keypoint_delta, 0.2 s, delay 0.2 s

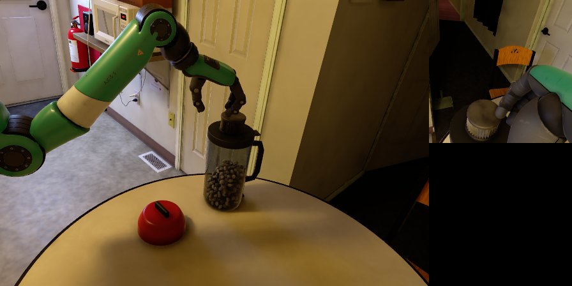R 33 326 751, 6 94 33, 100 -7 3, 51, tips 22 21 153, 30 93 155, 6 92 155. Camera 1423, 5 50 86, 100 -9 0

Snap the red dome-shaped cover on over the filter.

R438531474518513449499504481t500504500i500496500m500498500
